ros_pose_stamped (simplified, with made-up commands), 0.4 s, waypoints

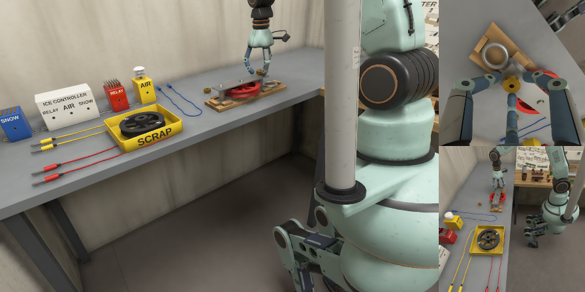R 466 18 890, 0 1 -100, -36 93 1, 44, tips 0 -30 147, 26 15 146, -26 15 147. Base. Camera -373 559 1180, 78 -32 -53, -42 -90 -8
pose: {position: {x: 0.4664, y: 0.0179, z: 0.8900}, orientation: {x: 0.185, y: -0.983, z: -0.003, w: 0.000}}
gripper: {position: 0.0444}
thumb: {thumb_x: 0.0000, thumb_y: -0.0303, thumb_z: 0.1468}
index: {index_x: 0.0259, index_y: 0.0151, index_z: 0.1461}
middle: {middle_x: -0.0262, middle_y: 0.0154, middle_z: 0.1467}
base: {forward: 0.0000, left: 0.0000, turn_left: 0.000}

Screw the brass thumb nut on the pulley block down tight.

pose: {position: {x: 0.4659, y: 0.0178, z: 0.8900}, orientation: {x: 0.588, y: -0.809, z: -0.002, w: 0.002}}
gripper: {position: 0.0313}
thumb: {thumb_x: 0.0000, thumb_y: -0.0243, thumb_z: 0.1468}
index: {index_x: 0.0199, index_y: 0.0116, index_z: 0.1471}
middle: {middle_x: -0.0222, middle_y: 0.0124, middle_z: 0.1467}
base: {forward: -0.0001, left: 0.0000, turn_left: 0.000}
